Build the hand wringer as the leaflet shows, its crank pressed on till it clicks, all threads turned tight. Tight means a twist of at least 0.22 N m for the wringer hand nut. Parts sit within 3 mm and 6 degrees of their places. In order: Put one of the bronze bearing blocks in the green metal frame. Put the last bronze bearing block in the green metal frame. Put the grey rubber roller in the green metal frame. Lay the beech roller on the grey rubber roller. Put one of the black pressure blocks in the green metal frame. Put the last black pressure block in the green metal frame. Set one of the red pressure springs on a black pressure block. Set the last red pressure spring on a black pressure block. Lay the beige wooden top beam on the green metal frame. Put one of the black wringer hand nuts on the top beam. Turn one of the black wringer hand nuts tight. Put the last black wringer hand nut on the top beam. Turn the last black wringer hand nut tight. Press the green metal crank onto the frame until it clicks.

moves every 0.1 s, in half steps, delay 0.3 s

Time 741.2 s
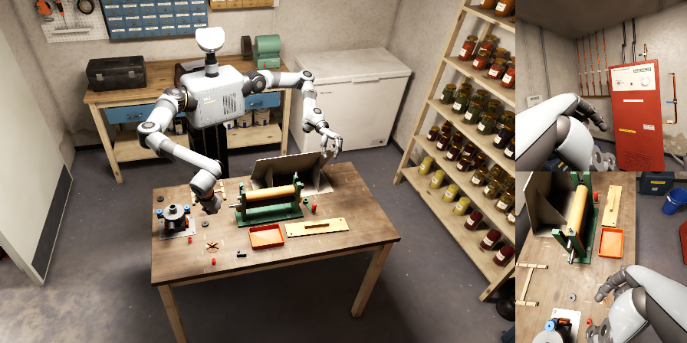C542 R446753480443570543575565493023t517519623i526573625m506544575r487540566e393699523 L582736542498569427424546546020t517479624i526429625m506456575r487459566e564716677

R531494487472548504500 L568474578488468489500e468528543
R530498488470548500500 L543484551493480492500e480518526
R530502488470546500500 L517496519
R530512488470546498500
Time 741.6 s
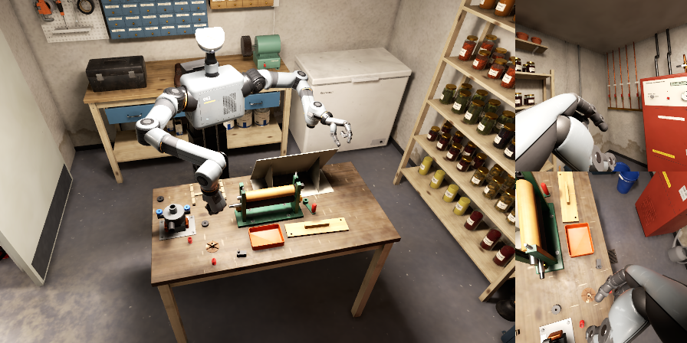C542 R453751478454576546561565455023t517519623i526573625m506544575r487540566e392695523 L598729558520559422420556521020t517479624i526429625m506456575r487459566e557722688

R532522489470548493500e486498503
R530536489473548488500e484502503 L500500500
R530546489471546485500
R530564489473544482500
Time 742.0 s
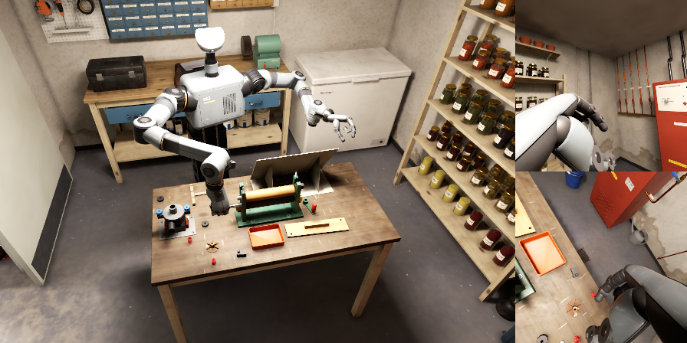C542 R461753475470586542540551424023t517519623i526573625m506544575r487540566e389694524 L602728563526557422420558516020t517479624i526429625m506456575r487459566e554724692

R530582489475544477500
R530600489476542473500
R526612491477538470500
R525616491478534467500
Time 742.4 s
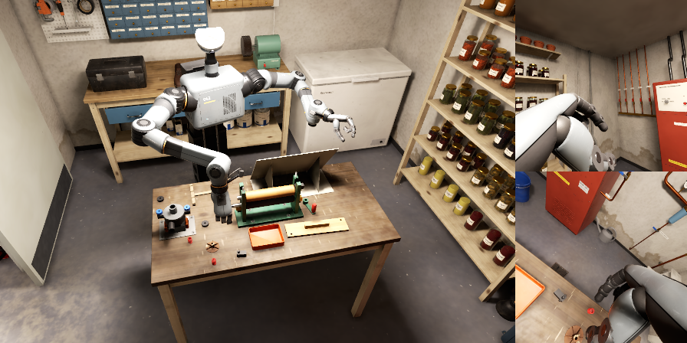C542 R468764472493595530516530406023t517519623i526573625m506544575r487540566e387697524 L602728563527557422420558516020t517479624i526429625m506456575r487459566e554724692

R525618491478532467500e506576506
R525620491478532467500
R523612494479530469500
R514572497487520481500
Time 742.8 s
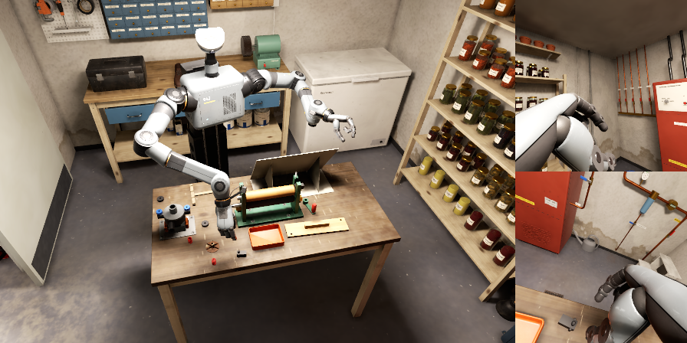C542 R475788470520597512494514401023t517519623i526573625m506544575r487540566e386710524 L602728563527557423420558516020t517479624i526429625m506456575r487459566e554724692

R504526499
hold
hold
R506524504
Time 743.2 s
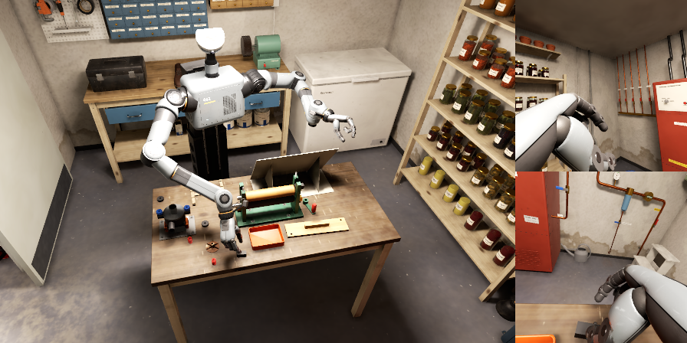C542 R480806468537593497478505402023t517519623i526573625m506544575r487540566e389727527 L602728563527557423420558516020t517479624i526429625m506456575r487459566e554724692

R513548508
R516556509
R515546505e526524508
R511540502e525518506
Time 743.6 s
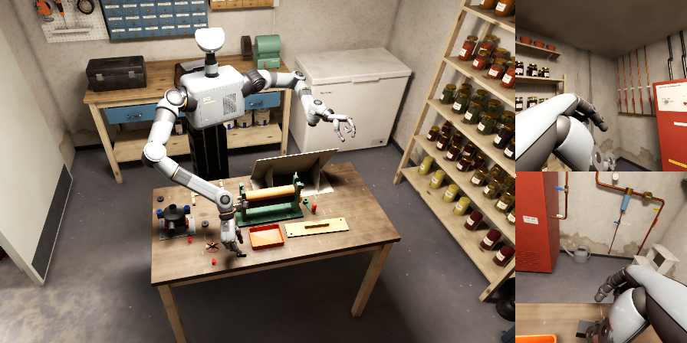C542 R480810469537593497478505403023t517519623i526573625m506544575r487540566e390728527 L602728563527557422420558516020t517479624i526429625m506456575r487459566e554724692

R508532499
R504518501
hold
hold
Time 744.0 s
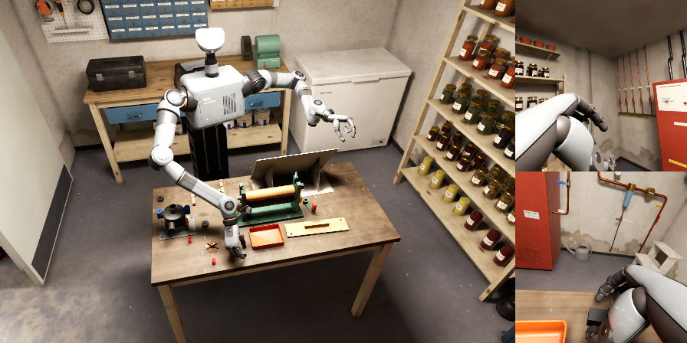C542 R483819470537593497478505403023t517519623i526573625m506544575r487540566e396734529 L602728563527557423420558516020t517479624i526429625m506456575r487459566e554724692

R500502500
Rt500503500i500496499
Rt500505500i499493499
hold
Rt500504500i500496500
Rt500503500i500497500
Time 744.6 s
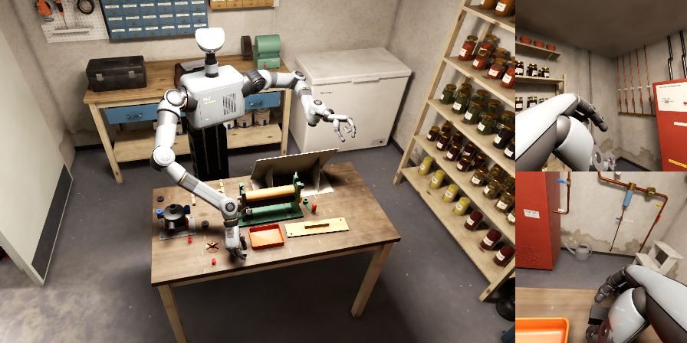C542 R484821470537593496478505403020t517520623i526571625m506544574r487540566e397735530 L602728563527557422420558516020t517479624i526429625m506456575r487459566e554724692

Rt500503500i500497500
Rt500504500i500496500
Rt500504500
Rt500504500i500497500
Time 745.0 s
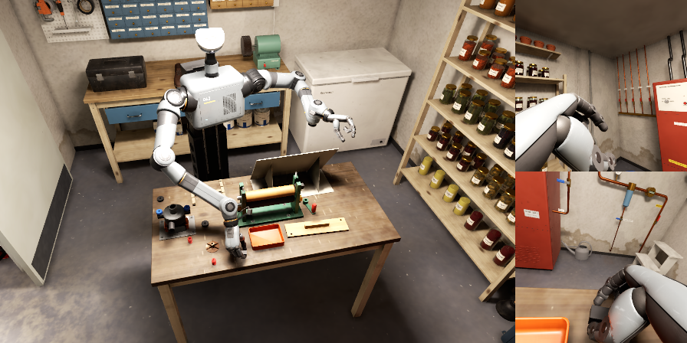C542 R484821470537593496478505403013t517525623i525565625m506544574r487540566e397735530 L602728563527557422420558516020t517479624i526429625m506456575r487459566e554724692

Rt500504500i500496500
Rt500499500i500498500
Rt501508498i500493498m500500499
Rt502516495i499485494m500500497r500500497
R500502500t502524492i498479491
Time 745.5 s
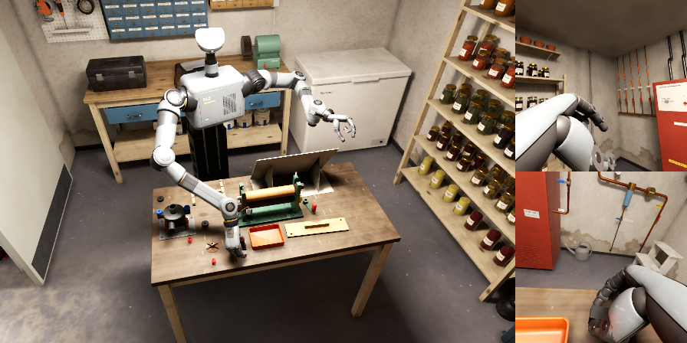C542 R484821470537593496478505403007t517529624i525562625m506544574r487540566e397735530 L602728563527557422420558516020t517479624i526429625m506456575r487459566e554724692

Rm500500497r500500497
Rt503516495i499485494m500500497r500500497
R500498500t505517495i499483493m500500497r500500497
R499486498t505515496i499485494m500500497r500500497
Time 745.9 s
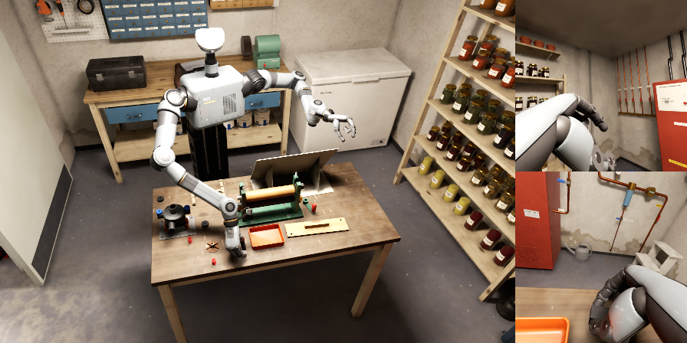C542 R484821470537593496478505403005t516531623i525560624m506544572r487540564e397735530 L602728563527557423420558516020t517479624i526429625m506456575r487459566e554724692

R499468498t504509498i499491497m500500497r500500497
R500446500499500498500m500500497
R499436503m500500497r500501498
R501456502m500500497e488472491
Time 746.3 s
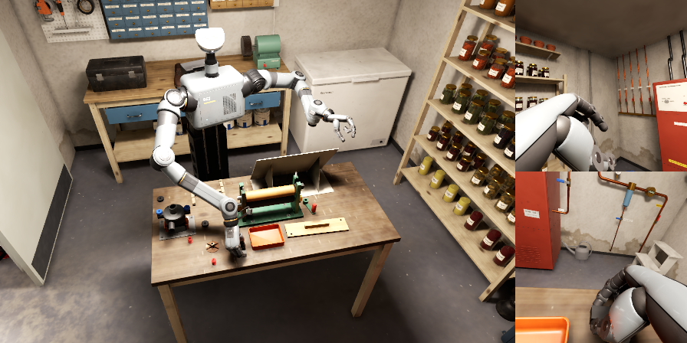C542 R484820470537593496478505403004t515531623i525560624m506544568r487540561e397735530 L602728563527557423420558516020t517479624i526429625m506456575r487459566e554724692

hold
R500500500m500501499r500501499
hold
R498496501501498504500
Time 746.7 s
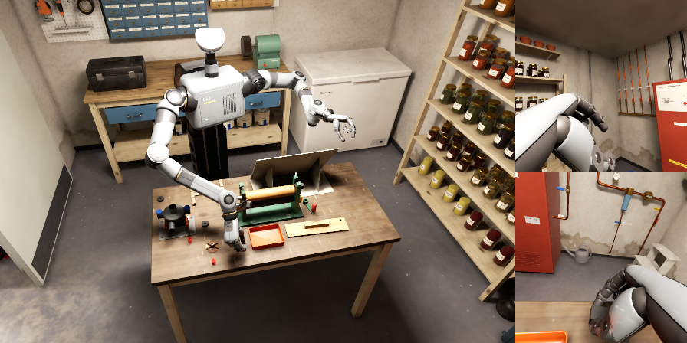C542 R484809470538592496478505403005t516530623i525560624m506544565r487541558e393729528 L602728563527557422420558516020t517479624i526429625m506456575r487459566e554724692

R487482505509484514500r500501499
R476468510518468521500
R473466514521460524500t503511497i499490496
R474472517523456524500
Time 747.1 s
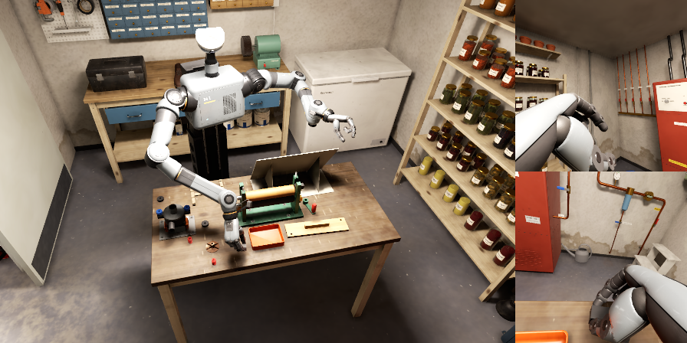C542 R484809470537593497479505402006t516530623i525560624m506545564r487542557e393729527 L602728563527557423420558516020t517479624i526429625m506456575r487459566e554724692

R478482521522454520500t503514496i499488495
R480490522522452515500t504516495i499485494
R481498524520452510500t504514496i499487495
R485500524518450504500t504516496i499486495e501478496
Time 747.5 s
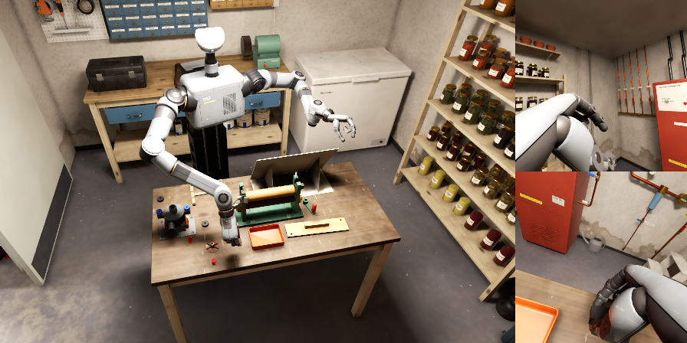C542 R478803474519597518503517402006t516530623i525560624m506545564r486543556e390718525 L602728563527557422420558516020t517479624i526429625m506456575r487459566e554724692

R488502525516448498500t504514496i499487495m500500499
R491500524514448493500t504516495i499485494
R494504525511448490500t504513496i499487495
R498506524507448485500t504515495i499485494
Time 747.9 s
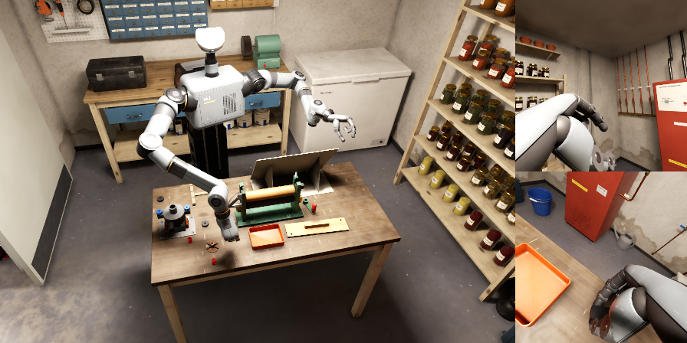C542 R473802479503593536536532412005t516531623i525560624m506545564r486543556e389712524 L602728563527557422420558516020t517479624i526429625m506456575r487459566e554724692

R501510521506450481500t504518494i499483493
R502514518503452478500t504520493i498481492
R506520517497452473500t504522493i498479491
R507526514496454470500
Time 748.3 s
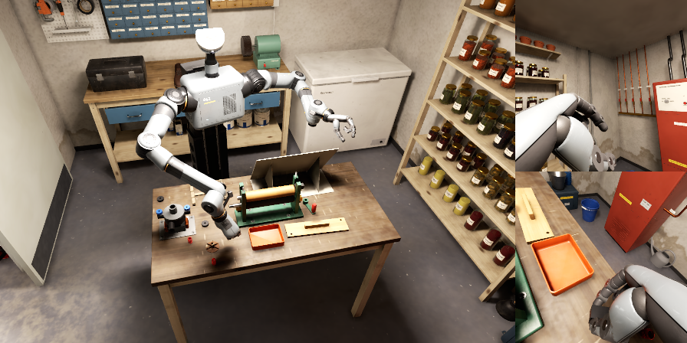C542 R472802485495590542568534435005t516531623i525560624m506545563r486543556e388713524 L602728563527557423420558516020t517479624i526429625m506456575r487459566e554724692

R507536513494460470500
R505544509493466473500t506521492
R505550507495476480500
R503548503499488490500e527532510
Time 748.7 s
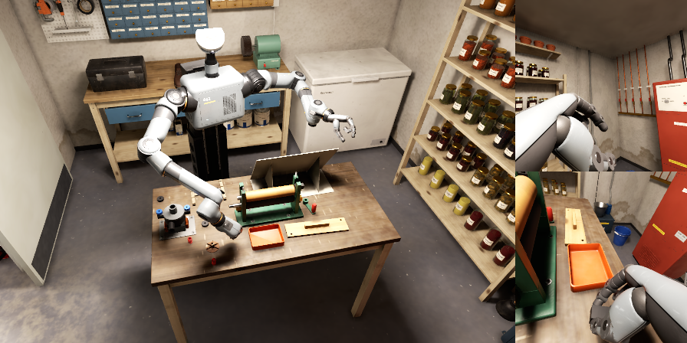C542 R473806488498591541591519463004t515532623i525560624m506545563r486543556e387721526 L602728563527557423420558516020t517479624i526429625m506456575r487459566e554724692

R501530502
Rt505518494i498481492
Rt505511497i499488496
Rt505508498i499490497
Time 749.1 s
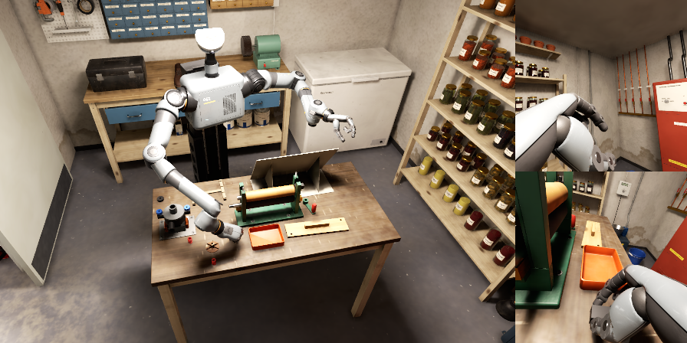C542 R474816490505592538598504480004t516532623i525560624m506545563r486543556e391731529 L602728563527557423420558516020t517479624i526429625m506456575r487459566e554724692

R500500500
R500506500498502501500t503509498
R500512500499506503500
R498516501501508502500
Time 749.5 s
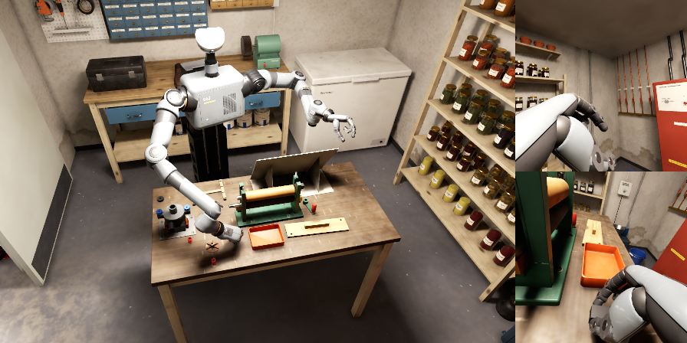C542 R474818490504592538598504480005t517531623i525561625m506545563r486543556e392732529 L602728563527557422420558516020t517479624i526429625m506456575r487459566e554724692

R499514503501508502500
R499510503
R500504500t501512497i499490496
Rt502515496i499488495
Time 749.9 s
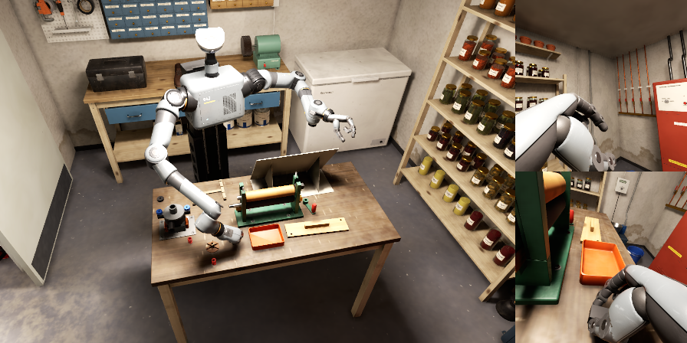C542 R474820490505592538597505476006t518530624i525560625m506545563r486543556e392732529 L602728563527557423420558516020t517479624i526429625m506456575r487459566e554724692

Rt502517495i499486494
Rt502514496i499488496
Rt501505499i500496499
Rt500499500i500501500
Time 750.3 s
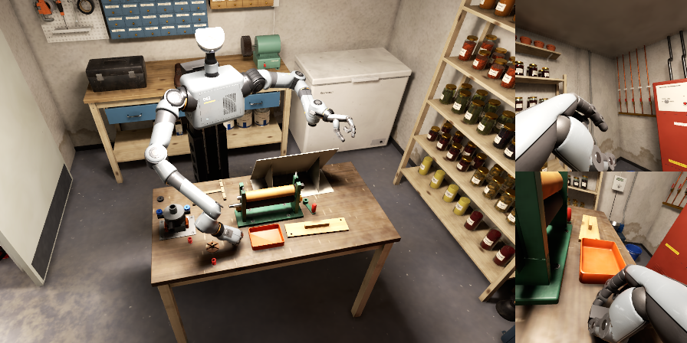C542 R474821490505593538596505474006t518530624i525560624m506545563r486543556e391733529 L602728563527557422420558516020t517479624i526429625m506456575r487459566e554724692

Rt500498500i500501500
Rt500498500i500502500
Rt500498500i500502500
Rt500495500i500507500m500500502r500499502
Rt500492500i501510500m500500506r500499505
Rm500499509r500498506
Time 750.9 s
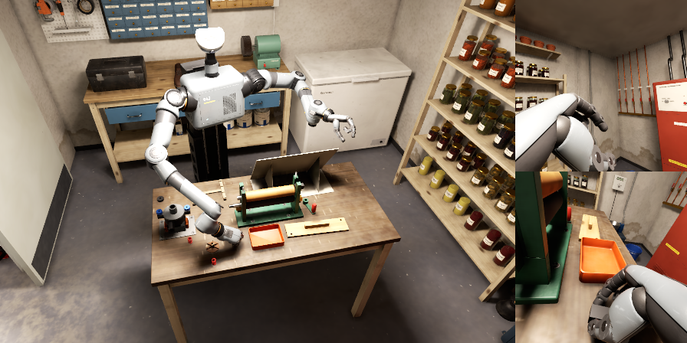C542 R474821490505593538596505474010t517527624i525562625m506545563r486543556e392733529 L602728563527557423420558516020t517479624i526429625m506456575r487459566e554724692

Rm500499508r500498506
Ri500502500m500500505r500499505
Rm500500504r500500504
R500498500
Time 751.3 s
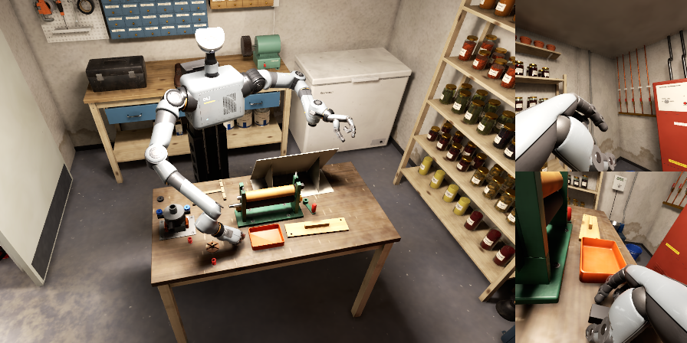C542 R474821490505593538597505474021t517520624i526572625m506544570r487541562e392733529 L602728563527557423420558516020t517479624i526429625m506456575r487459566e554724692

R498478494m500501504
R497454486m500501504
R497438480m500500501
R497442484
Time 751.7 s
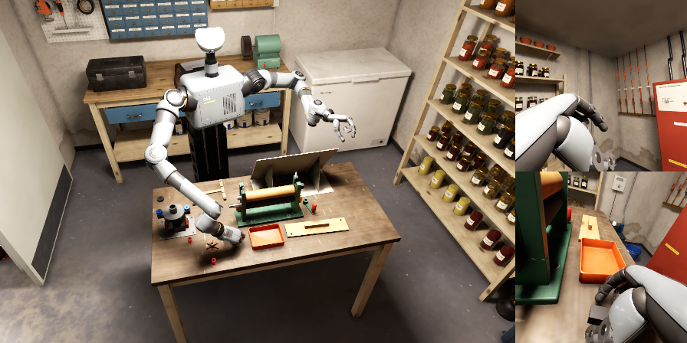C542 R474820490505593538597505474022t517519624i526573625m506543574r487540566e391732529 L602728563527557423420558516020t517479624i526429625m506456575r487459566e554724692

R497462491
Rm500500499
R500500500
hold
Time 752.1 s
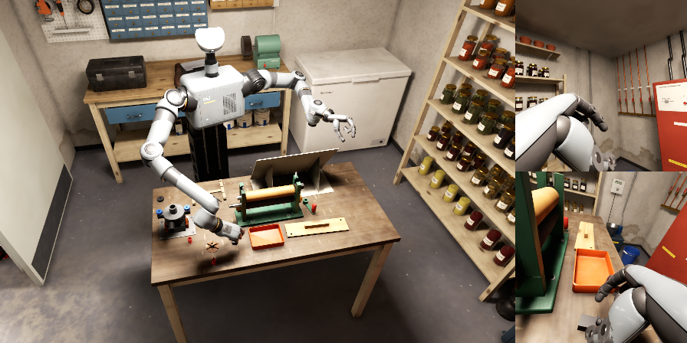C542 R474808486505593537597505474023t517519624i526573625m506544576r487540566e388727528 L602728563527557422420558516020t517479624i526429625m506456575r487459566e554724692

hold
hold
R500456500e485470495
R500420500
R499436498
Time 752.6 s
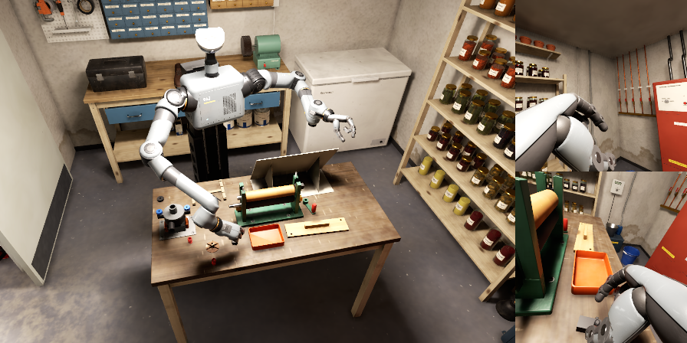C542 R474808486505593538597505474023t517519624i526573625m506544575r487540566e388727527 L602728563527557423420558516020t517479624i526429625m506456575r487459566e554724692

R499478503
hold
hold
hold
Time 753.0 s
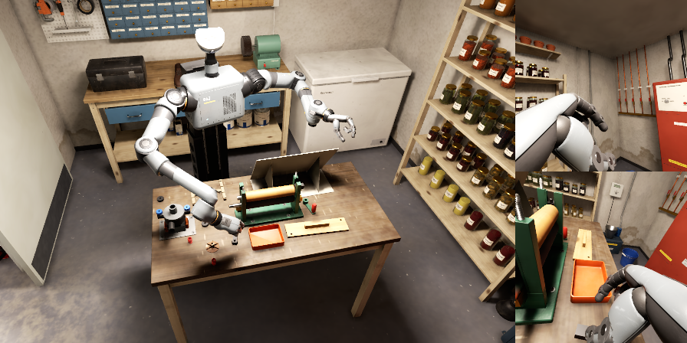C542 R473797486505593537597505474023t517519624i526573625m506544575r487540566e384720526 L602728563527557422420558516020t517479624i526429625m506456575r487459566e554724692

hold
R498496501 L501496502
R498484501e498482501 L500484500e500482500
R500466500e500464500 L500468500e500466500
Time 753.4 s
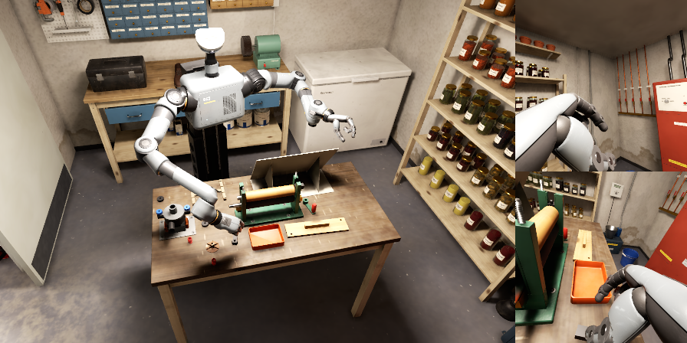C542 R474797486505593538597505474023t517519624i526573625m506544575r487540566e384720526 L602728563527557423420558516020t517479624i526429625m506456575r487459566e554724692

R502452499e500454500 L498452501e500456500
R500448500e496452499 L499446503e502452499
R498454501e496458499 L500454500e502456499
R498464501e498464501 L500464500e500464500
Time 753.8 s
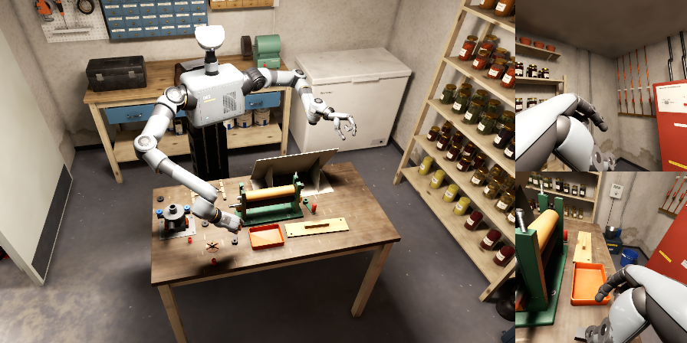C542 R474793486505593538597505474023t517519624i526573625m506544575r487540566e384716526 L602724563527557422420558516020t517479624i526429625m506456575r487459566e554720692

R500466500e500466500 L500466500e500466500
R502468499e500468500 L500468500e500468500
R501470502e500470500 L500470500e499470498
R501474502e503470501 L500472500e497470499
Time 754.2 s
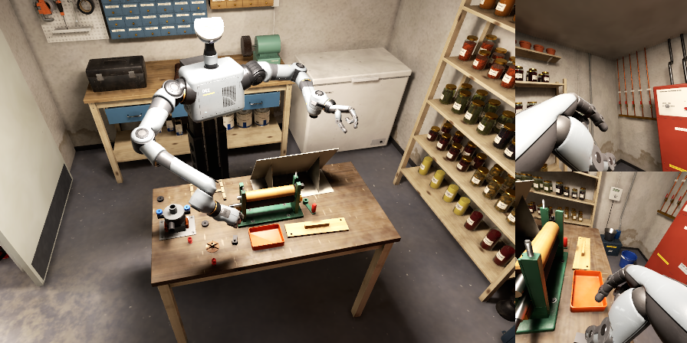C542 R473783486505593538596505474023t517519624i526573625m506544575r487540566e384707526 L602714563527557423420558516020t517479624i526429625m506456575r487459566e555711692

R500484500e504476501 L500484500e497480499
hold
R500502500 L500502500
hold
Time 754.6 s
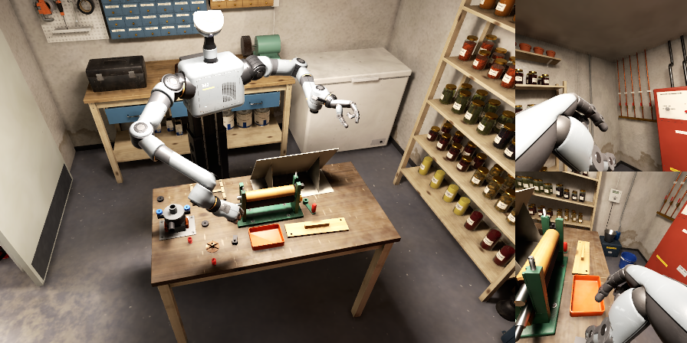C542 R474776486505593538597505474023t517519624i526573625m506544575r487540566e384700526 L602708563527557423420558516020t517479624i526429625m506456575r487459566e554704692

hold
hold
B499500496
B497500485
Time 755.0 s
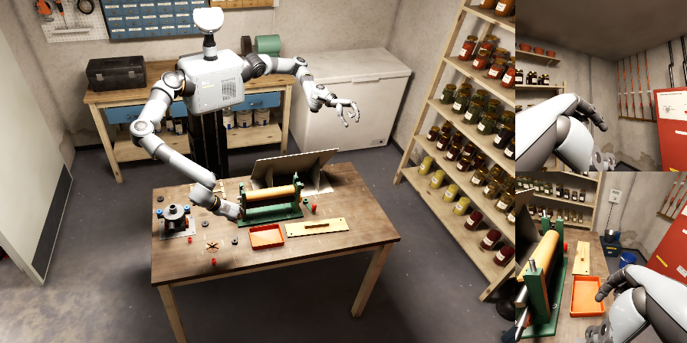C542 R474776486505593538597505474023t517519624i526573625m506544575r487540566e384699526 L602707563527557423420558516020t517479624i526429625m506456575r487459566e554704692

B494500471
R496500499500502500500 L496498499 B492500457
L493496498 B490501447
R492498501 B488501439
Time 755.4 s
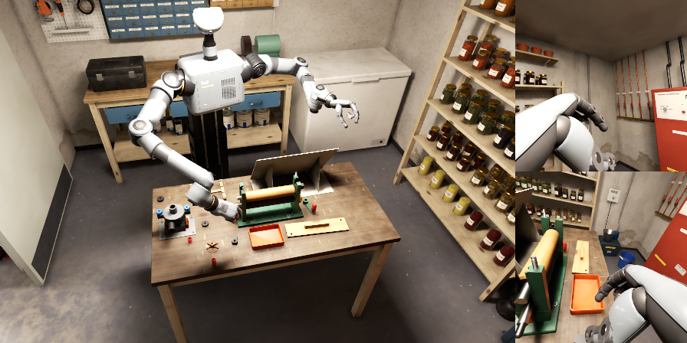C542 R470776486506593537596505472023t517519624i526573625m506544575r487540566e383699527 L601708560525557422420558518020t517479624i526429625m506456575r487459566e555704691

L497498499 B487501432
B486501427
R501500502 L500500500 B485501423
B484501422
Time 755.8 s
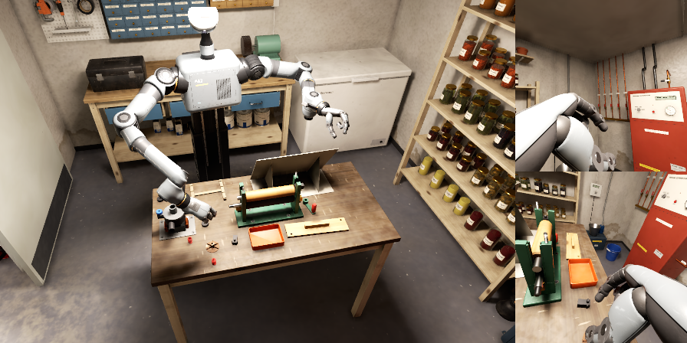C542 R441776487512593536590506456023t517519624i526573625m506544575r487540566e364699541 L582707538512557419424558530020t517479624i526429625m506456575r487459566e559704676

B485501423
B485501426
B486501432
B488501440
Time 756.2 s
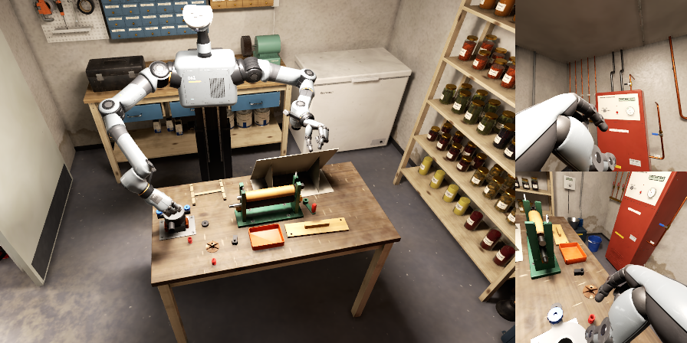C542 R404776496520593532577505437023t517519624i526573625m506544575r487540566e341699566 L553707514493557418433558547020t517479624i526429625m506456575r487459566e561704654

B490501449
R504500499 L504500501 B492501459
R503500497 B494500471
B497500484
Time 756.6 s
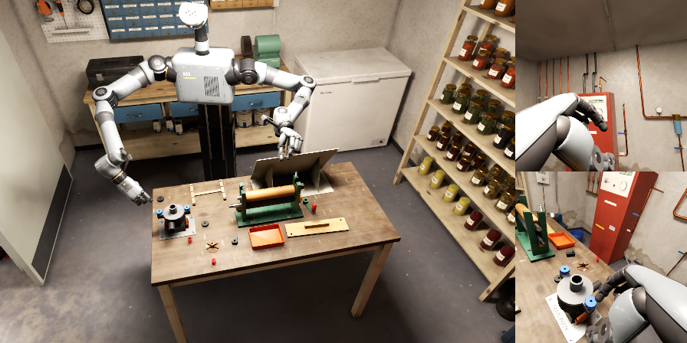C542 R374776512526593528564505423023t517519624i526573625m506544575r487540566e325699593 L523707499477557421444558559020t517479624i526429625m506456575r487459566e559704634

R506498498 L504502501 B499500492
B500500486
R500500500 B500500470
L497498499 B500500450
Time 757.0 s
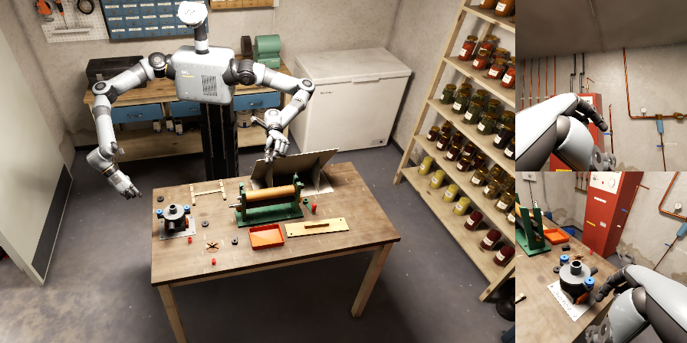C542 R363776519528592526557505418023t517519624i526573625m506544575r487540566e320699606 L511707495471557423448558563020t517479624i526429625m506456575r487459566e557704625

L489496500 B500500438
R491502503 B500500433
B500500435
B500500442
